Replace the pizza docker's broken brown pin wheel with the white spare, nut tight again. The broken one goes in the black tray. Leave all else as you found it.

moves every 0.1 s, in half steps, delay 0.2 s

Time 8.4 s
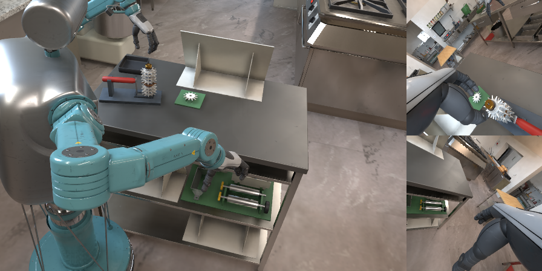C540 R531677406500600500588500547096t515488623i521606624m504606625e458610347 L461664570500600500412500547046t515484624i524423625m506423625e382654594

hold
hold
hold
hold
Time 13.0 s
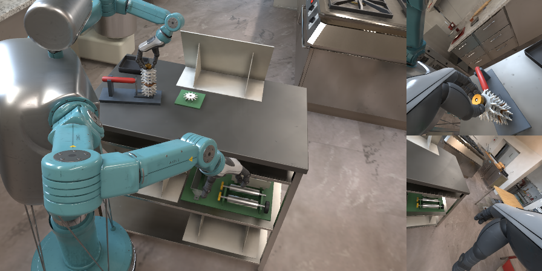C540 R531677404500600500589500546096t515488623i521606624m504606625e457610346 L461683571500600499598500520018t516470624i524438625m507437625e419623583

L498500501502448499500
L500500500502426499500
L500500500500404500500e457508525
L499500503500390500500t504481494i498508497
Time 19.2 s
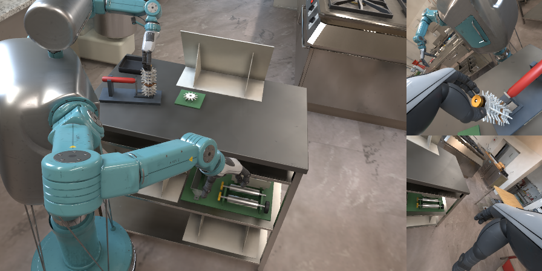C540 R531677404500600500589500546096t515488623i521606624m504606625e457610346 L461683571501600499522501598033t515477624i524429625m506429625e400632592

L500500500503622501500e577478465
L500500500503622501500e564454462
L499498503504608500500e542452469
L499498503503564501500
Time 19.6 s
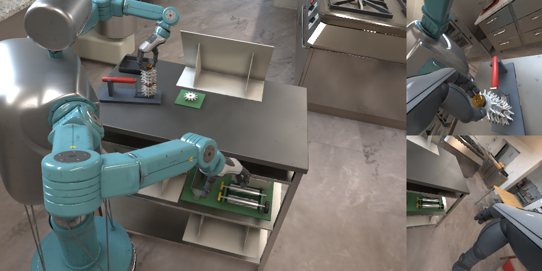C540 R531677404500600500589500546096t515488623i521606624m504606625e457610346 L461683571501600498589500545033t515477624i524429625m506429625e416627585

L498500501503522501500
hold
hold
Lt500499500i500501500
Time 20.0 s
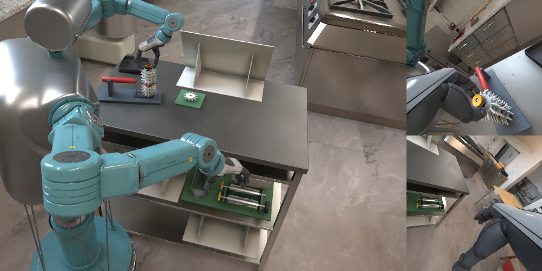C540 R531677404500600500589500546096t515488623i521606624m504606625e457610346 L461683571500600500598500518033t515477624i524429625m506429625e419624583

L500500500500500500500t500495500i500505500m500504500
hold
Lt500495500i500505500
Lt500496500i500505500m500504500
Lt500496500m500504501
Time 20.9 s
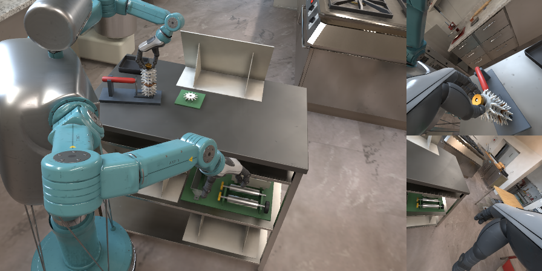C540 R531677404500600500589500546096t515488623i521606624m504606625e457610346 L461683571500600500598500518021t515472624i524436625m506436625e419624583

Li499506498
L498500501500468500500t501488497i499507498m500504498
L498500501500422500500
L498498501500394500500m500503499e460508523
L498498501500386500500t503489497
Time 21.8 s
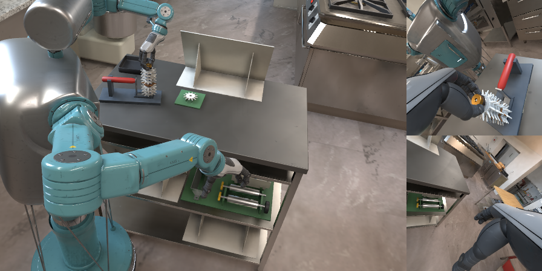C540 R531678404500600500589500546096t515488623i521606624m504606625e457610346 L461683571500600501531499595018t514470624i524437625m506437624e403627591

L497500499499384498500
L497500499499386498500e393508506
L497498499499392498500t505489497i498507498
L499498498499398498500
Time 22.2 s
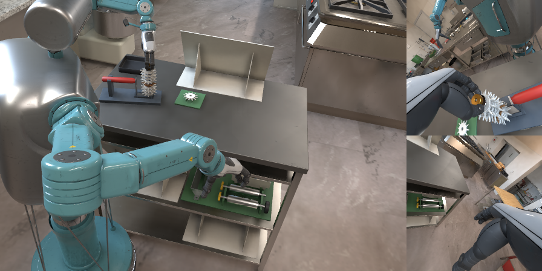C540 R531677404500600500589500546096t515488623i521606624m504606625e457610346 L461683571500600501450499587017t514469624i524437625m506437624e381628594

L499500498499404498500
L498500497499408498500
L498500497500410500500e473514498
L498500497500410500500
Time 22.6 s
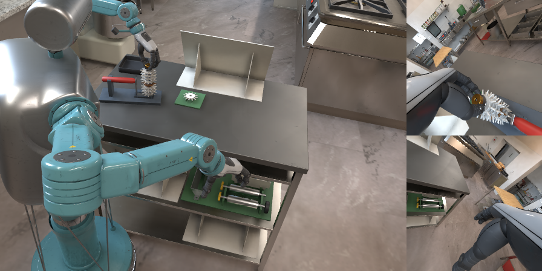C540 R531677404500600500589500546096t515488623i521606624m504606625e457610346 L460683571499600500406499534018t515469624i524437625m506436624e368630593

L499500498502410499500e510508505
L500500500502406499500
L500500500502398499500
L502500499502392499500
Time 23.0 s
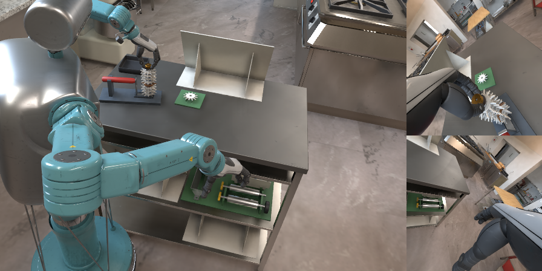C540 R531677404500600500589500546096t515488623i521606624m504606625e457610346 L460683571499600500405499469018t516469624i524436625m506437624e370631593

L501500497502388499500
L501498497500386500500e621456483
L502498499501386502500
L502500499502386503500e612460465
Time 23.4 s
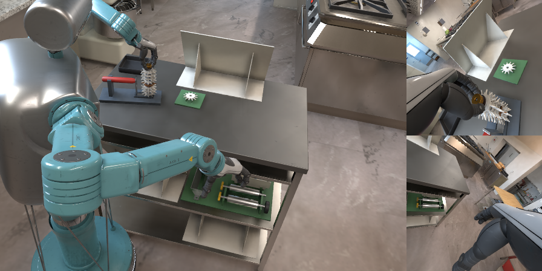C540 R531677404500600500589500546096t515488623i521606624m504606625e457610346 L460683571500600499456499410018t516469624i524436625m506437624e391624592

L502500499501384502500e601450453
L500498500503384501500e586450448
L500498500504384502500e570464454
L502498499501396502500e550476464
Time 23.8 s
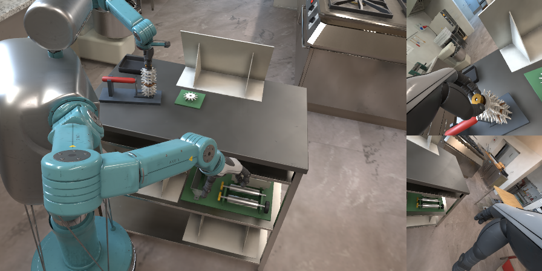C540 R531677404500600500589500546096t515488623i521606624m504606625e457610346 L461683571500600499536499407018t516469624i524436625m506437624e411615584

L500498500500436500500t501490497
L500498500
hold
hold
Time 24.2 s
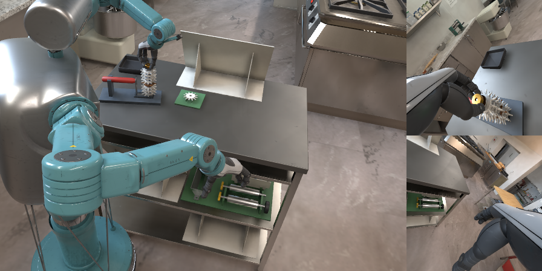C540 R531677404500600500589500546096t515488623i521606624m504606625e457610346 L461683571500600500576500436018t516469624i524436625m506437624e418612579

hold
Lt502493499i499507498m500501500
hold
L498498501
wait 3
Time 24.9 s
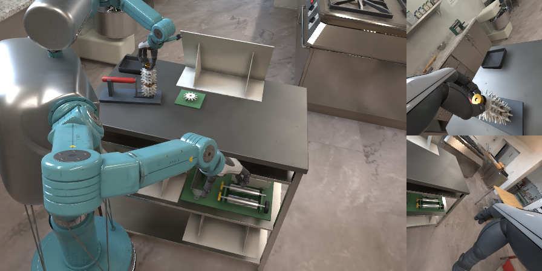C540 R531677404500600500589500546096t515488623i521606624m504606625e457610346 L461683571500600500576500435018t516470625i524437625m506436625e418612580

Lt500496499i499503499
L500498500500504500500t500501500i500499500m500499500
L500498500500512500500
L500500500500524500500t500502500i500498500m500498500e494492499
L500500500500560500500t500502500i500498500m500497500
L499500498500598500500t500503500i500497500m500496500
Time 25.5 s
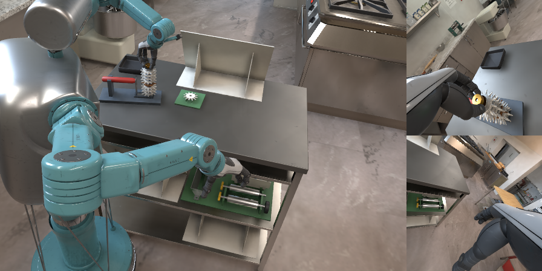C540 R531677404500600500589500546096t515488623i521606624m504606625e457610346 L461682571500600499572499431021t516472625i524435626m506435625e417611580

L497500499500618500500t500505500i500495500m500495500e433492528
L498500501500622500500
L499500498500622500500
L499500498500620500500e382556549
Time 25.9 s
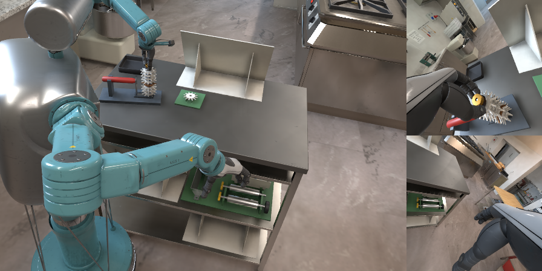C540 R531677404500600500589500546096t515488623i521606624m504606625e457610346 L460682571500600500510500400030t516476625i524431626m506431625e404610585

L498500501499620498500e368582543
L498500504499620498500
L499500503500612500500
L501498502499602498500
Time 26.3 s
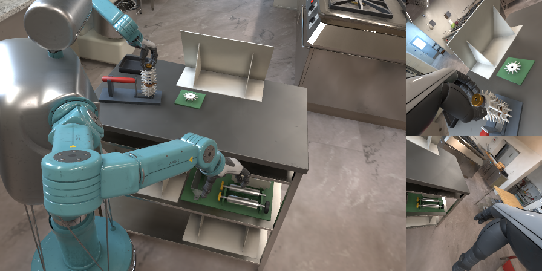C540 R531677404500600500589500546096t515488623i521606624m504606625e457610346 L460683571499600500430499429033t516477625i524429626m506429625e379624593

L501500502497596499500
L499502503497592499500
L500500504499590498500
L502500503499590498500
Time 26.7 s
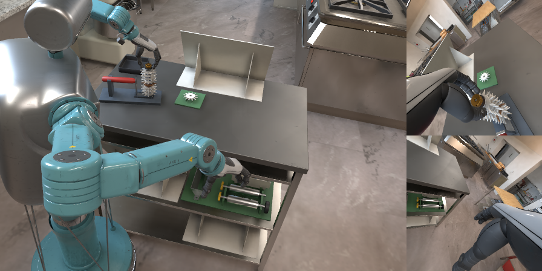C540 R531677404500600500589500546096t515488623i521606624m504606625e457610346 L460682571499600500400499495033t516477625i524429626m506429625e367632593

Re499500498 L501500502500590500500e535506506
L501500502500594500500
L500500500500606500500
L502500499500616500500
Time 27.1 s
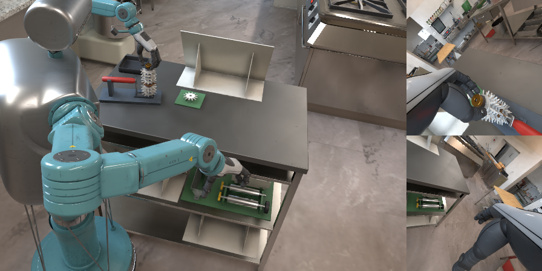C540 R531677404500600500589500546096t515488623i521606624m504606625e457610346 L460682571500600500418499557033t516477625i524429626m506429625e373633594

L502500499500622500500
L502500499500624500500
L502500499501624502500e612494479
L502500499501622502500e607482471
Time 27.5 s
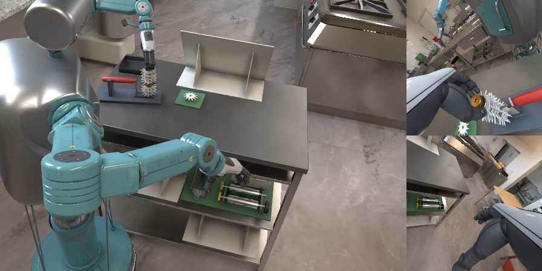C540 R531677404500600500589500546096t515488623i521606624m504606625e457610346 L460682571501600500487500599033t516477625i524429626m506429625e393632594

L500500500503622501500
L500500500503622501500e576482466
L500502500503624501500e566462463
L501498502503612501500e544454468
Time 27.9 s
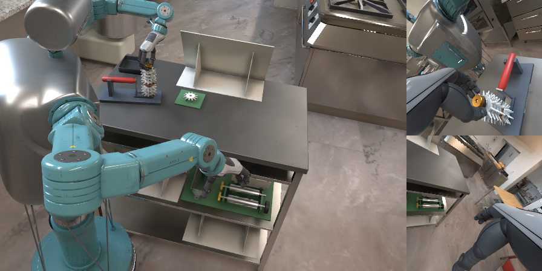C540 R531677404500600500589500546096t515488623i521606624m504606625e457610346 L461682571501600499568500573033t516477625i524429626m506429625e413630588

L499498503504568502500
L499500503503526501500
hold
hold
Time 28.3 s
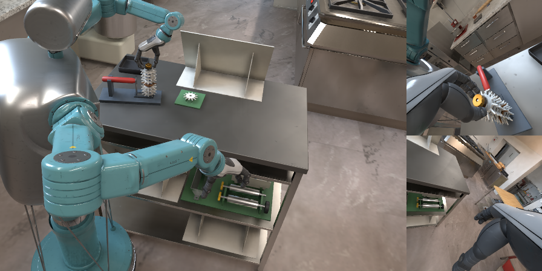C540 R531677404500600500589500546096t515488623i521606624m504606625e457610346 L461682571500600499598501518033t516477625i524429626m506429625e419624583

Lt500497500i499501500
Lt500493500i499506500m500504501
hold
Lt499494500i500506500m500505500
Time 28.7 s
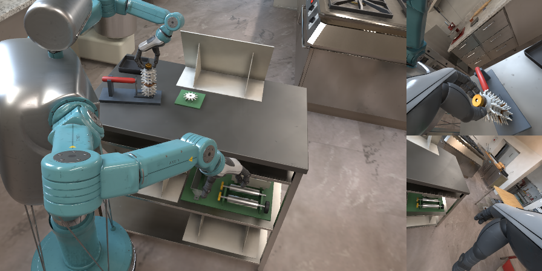C540 R531677404500600500589500546096t515488623i521606624m504606625e457610346 L461682571500600500599500517029t516475625i524431626m506430625e419624583

Lt499499500i500502500
Lt500496499i500502499m500502499
Lt501491497i500504498m500503498
hold
Li499504499m500503499
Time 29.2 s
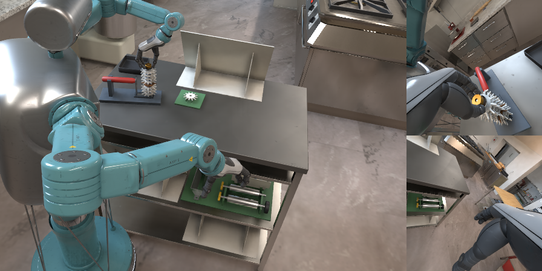C540 R531677404500600500589500546096t515488623i521606624m504606625e457610346 L461683571500600500598500517019t515470624i524436625m506436624e419624583

L497498499500470500500i499504499
L497498499500426500500
L498500501500396500500t501491498i499505499e462506522
L498500501500386500500t502490497m500503499
L498498501500384500500t503489497i499505499e429502530
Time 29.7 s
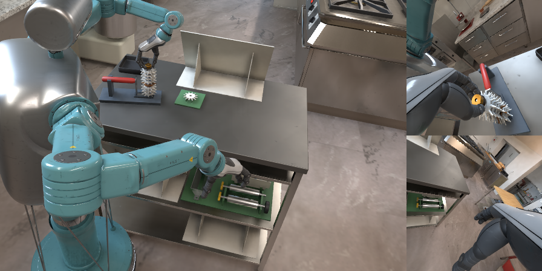C540 R531677404500600500589500546096t515488623i521606624m504606625e457610346 L461683571500600500587500549019t515470624i524436625m506436624e415625586

L498498501498384501500i499506499m500504499
L498498501498384501500
L497498499499384498500e395504521
L497500499499384498500
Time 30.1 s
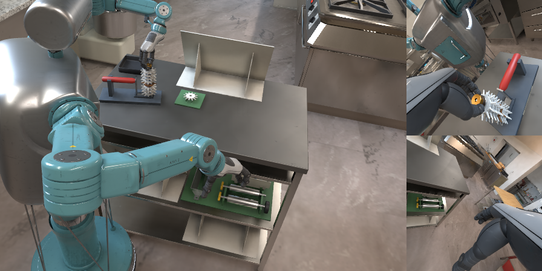C540 R531677404500600500589500546096t515488623i521606624m504606625e457610346 L461682571500600501523500597018t514469624i524436625m506436624e398627592

L497500499499384498500
L497500499499390498500e406512500
L499500498499398498500
L499500498500404500500
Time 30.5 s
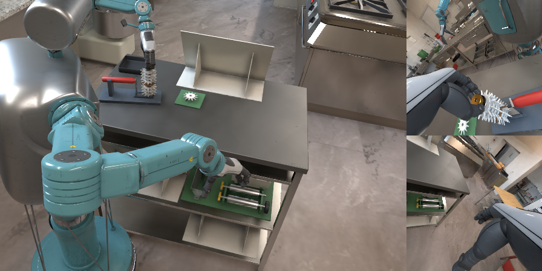C540 R531677404500600500589500546096t515488623i521606624m504606625e457610346 L460682571500600501443499582018t515469624i524436626m506436625e377628594

L499500498500408500500
L498500497499410498500
Re500500500 L498500497500410500500e488518500
L499500498500408500500
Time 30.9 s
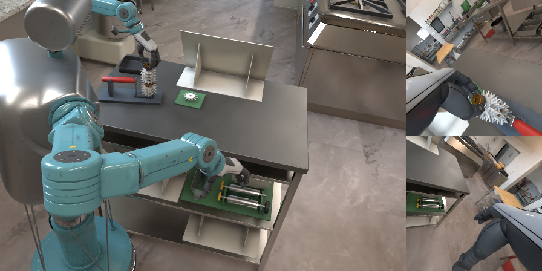C540 R531677404500600500589500546096t515488623i521606624m504606625e457610346 L460682571499600500404499528018t515469624i524436626m506436625e367630593

L500500500502406499500e530498507
L500500500502400499500
L499500498502392499500
L499500498500388500500
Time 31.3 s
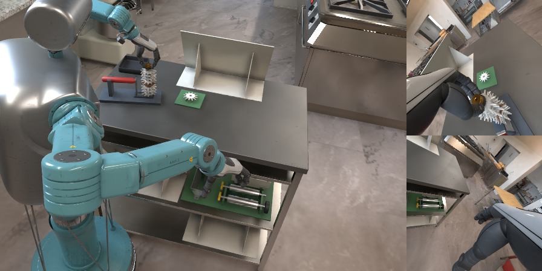C540 R531677404500600500589500546096t515488623i521606624m504606625e457610346 L460682571499600500407499463018t515469624i524436626m506436625e373630594

L501500497501386502500e624452483
L500500500501384502500
L500498500503384501500e614458464
L499500498501386502500e601450453
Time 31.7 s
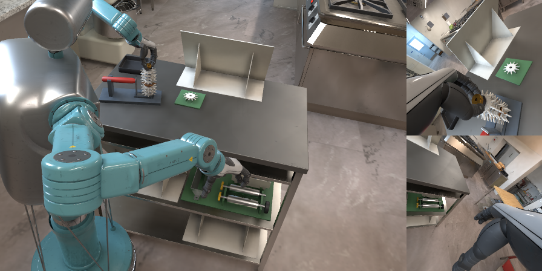C540 R531677404500600500589500546096t515488623i521606624m504606625e457610346 L460682571500600499463499407018t515469624i524436626m506436625e396622591

L499500498502386503500e587446447
L500498500501384502500e572464452
L501498502501392502500e551480465
L500498500500432500500
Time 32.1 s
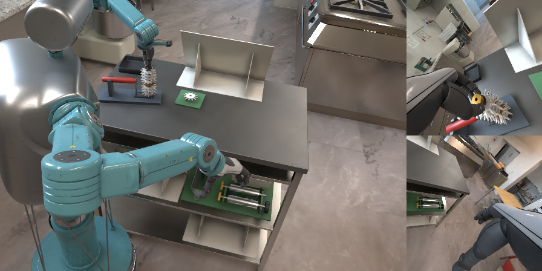C540 R531677404500600500589500546096t515488623i521606624m504606625e457610346 L460682571500600500544500410018t516469624i524436626m506437624e414613582

hold
Lt503492498m500502499
Lt503494499i499506498m500501499
L500498500500500500500
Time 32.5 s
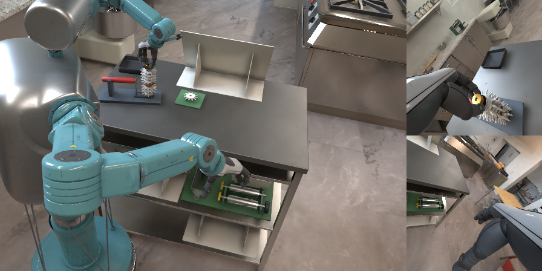C540 R531677404500600500589500546096t515488623i521606624m504606625e457610346 L461682571500600500576500435018t515469624i524436626m506437624e418612579

hold
Lt502492498m500501500
Lt501496499i500503499
L500500500500502500500t500501500i500501500m500501500
L500500500500508500500i500499500m500499500
L500500500500514500500t500502500i500498500m500498500
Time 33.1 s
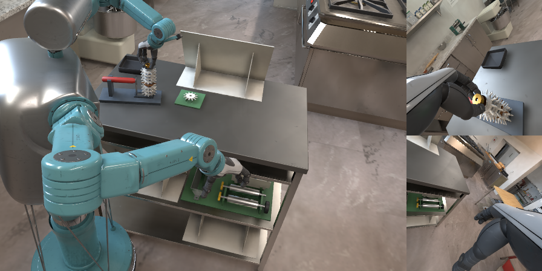C540 R531677404500600500589500546096t515488623i521606624m504606625e457610346 L461682571500600500576500435019t516470624i524435626m506437624e418612580

L500500500500542500500t500502500i500498500m500497500
L500500500500582500500t500503500i500497500m500496500
L498498501500610500500t500505500i500495500m500494500e444492524
L497498499500620500500m500495501
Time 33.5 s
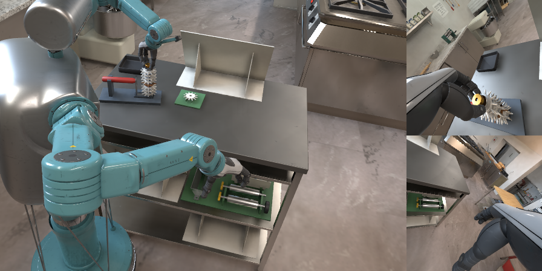C540 R531677404500600500589500546096t515488623i521606624m504606625e457610346 L461682571500600500551500414024t516473624i524433626m506434624e414611581

L497500499500622500500t499503500i500498500e405506536
L499502498499622498500e388540544
L500500500499620498500
L498500501500616500500
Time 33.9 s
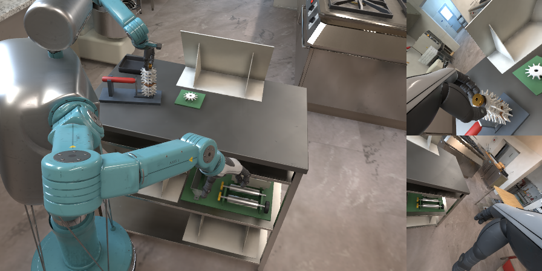C540 R531677404500600500589500546096t515488623i521606624m504606625e457610346 L460682570500600500466500406033t515477624i524429626m506429625e395614589

L497500502500612500500
L499502503500606500500
L500500504499600498500
L499500503497594499500
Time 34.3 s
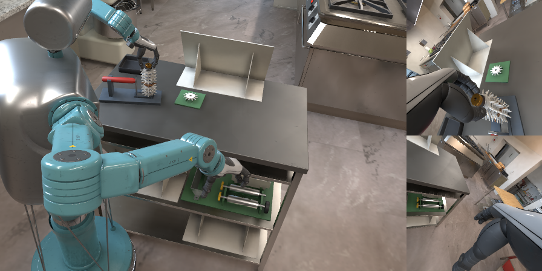C540 R531677404500600500589500546096t515488623i521606624m504606625e457610346 L460682570499600501408500460033t515477624i524429626m506429625e372627593

L501500502497590499500
L502500503497590499500
L502500503500592500500e526508507
Re501500502 L501500502500594500500e543514508
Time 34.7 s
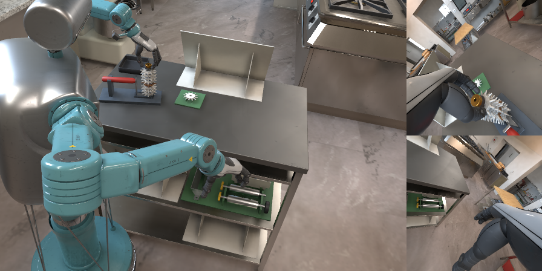C540 R531677404500600500589500546096t515488623i521606624m504606625e457610346 L460682571499600500403499526033t515477624i524429626m506429625e367631593

L500502500500602500500
L501500502500612500500
L503500501500620500500
L502500499500624500500
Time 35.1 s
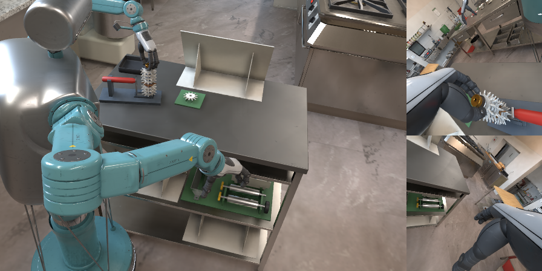C540 R530677404500600500589500546096t515488623i521606624m504606625e457610346 L460682571500600501446499584033t515477624i524429626m506429625e379633594

L502500499500624500500
L502500499501622502500e612486475
L500500500501622502500
L500500500503622501500e583480467
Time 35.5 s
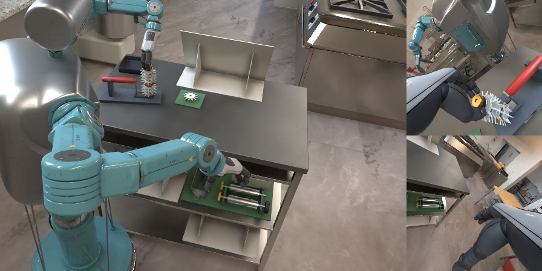C540 R531677404500600500589500546096t515488623i521606624m504606625e457610346 L461682571501600499531501595033t515477624i524429626m506429625e402632592

L500502500504624500500e571458462
L500500500504624500500e555448463
L498498501504592502500
L499498503504544502500e516482488
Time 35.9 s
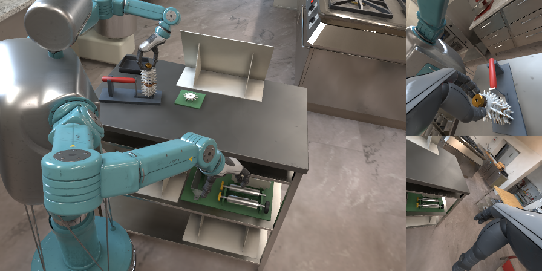C540 R531677404500600500589500546096t515488623i521606624m504606625e457609346 L461682571501600499593499536033t515477624i524429626m506429625e417625585

hold
hold
hold
Lt500496500i500504500m500503500
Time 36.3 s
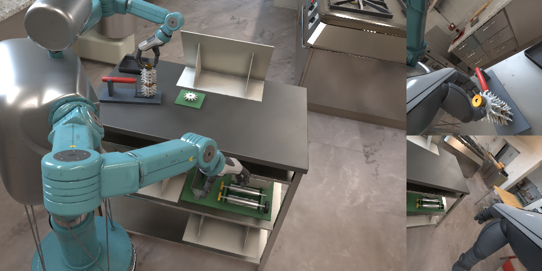C540 R531677404500600500589500546096t515488623i521606624m504606625e457610346 L461682571500600500598500517033t515477624i524429626m506429625e419623583

L500500500t500494500i500506500m500505500
Lt500494500i500506500m500505500
Lt500495500i500506500m500505500
Lt500499500i500502500m500501500
Lt500495498i499502499m500501499
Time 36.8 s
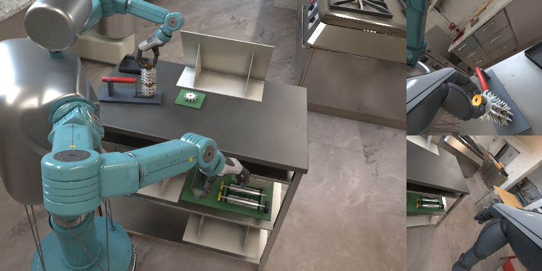C540 R531677404500600500589500546096t515488623i521606624m504606625e457610346 L461682571500600500598500518022t515472625i524436626m506435625e419623583

Lt501491497i499503498m500502498
Lt501490497i499504498
L500500500500490500500t501490498i499505499m500503499
L498500501500450500500t501490498i499506499m500503500
L498500501499408498500e470506519
L498500501499388498500t502489497i499506498m500504499
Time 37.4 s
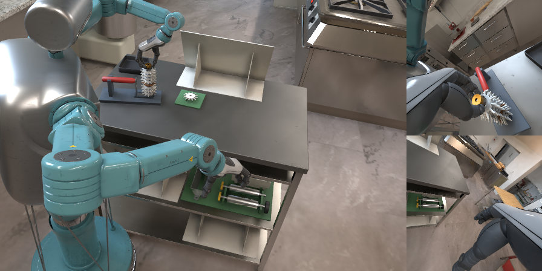C540 R531677404500600500589500546096t515488623i521606624m504606625e457610346 L461682571500600500597500524019t515470624i524436625m506437624e418624584

L498500501500384500500
L498500501498386501500e423508532
L497500499498386501500
L497500499499384498500e399500523
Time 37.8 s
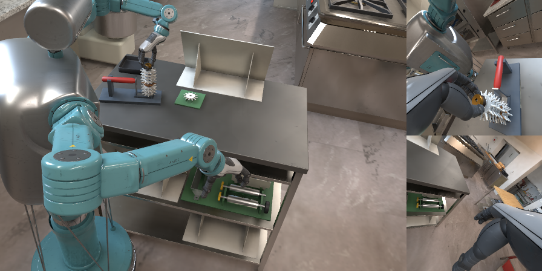C540 R531677404500600500589500546096t515488623i521606624m504606625e457609346 L461682571500600501551499586018t514470624i523437625m506437624e406626589

L497500499499384498500
L497500499499384498500
L497500499499386498500
L497500499499392498500t504490498e411508497
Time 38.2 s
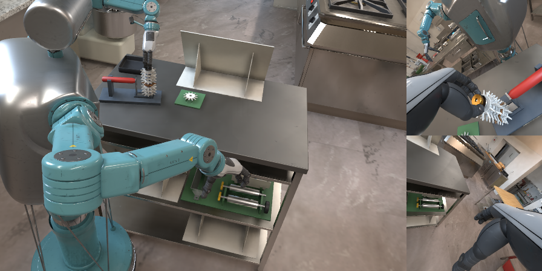C540 R531677404500600500589500546096t515488623i521606624m504606625e457609346 L461682571500600501471499596018t514470624i523437625m506437624e384627594

L497500499499400498500
L498500497499406498500
L498500497499410498500e463524497
L498500497500412500500e479524501
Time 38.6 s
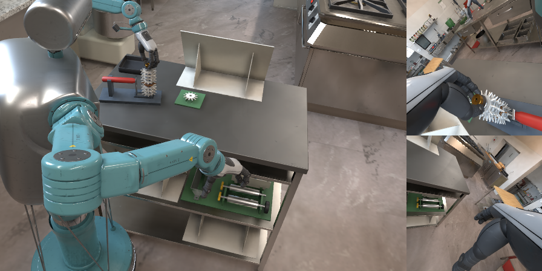C540 R531677404500600500589500546096t515488623i521606624m504606625e457609346 L460682571500600501413499550018t514469624i524436625m506437624e369629593

L497500499500410500500
L500500500500408500500e520502506
L499500498502402499500
L501500497502396499500
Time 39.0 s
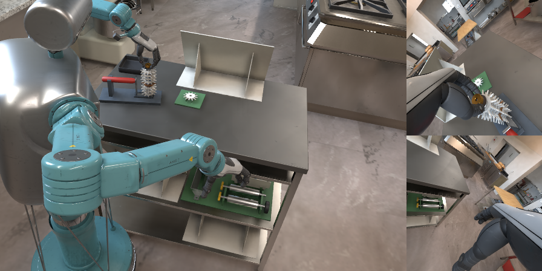C540 R531677404500600500589500546096t515488623i521606624m504606625e457609346 L460682571499600500401499488018t515469624i524436625m506437625e368631593

L502500499502390499500i499508498m499505498
L502500499500386500500e617450488
L502500499502386499500
L500500500503384501500e619458468
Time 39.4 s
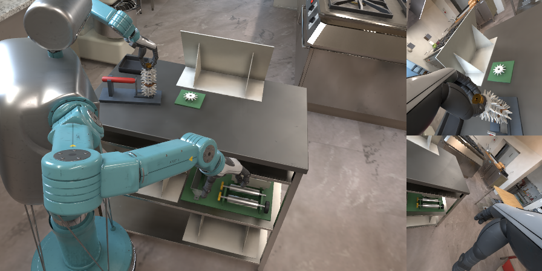C540 R531677404500600500589500546096t515488623i521606624m504606625e457610346 L460682571500600499436499423018t515469624i524436625m506437624e387624593

L502500499501384502500e608458461
L502500499501386502500e593454453
L500500500502386503500e578458451
L500498500501386502500e562468456
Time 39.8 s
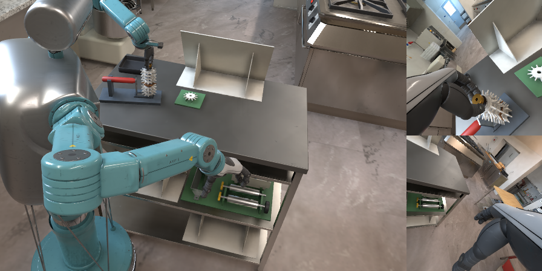C540 R531677404500600500589500546096t515488623i521606624m504606625e457609346 L461682571500600499514499401017t515469624i524436625m506438624e409616585

L500498500503410501500e542482469
L500498500502454499500
L500500500500488500500
hold
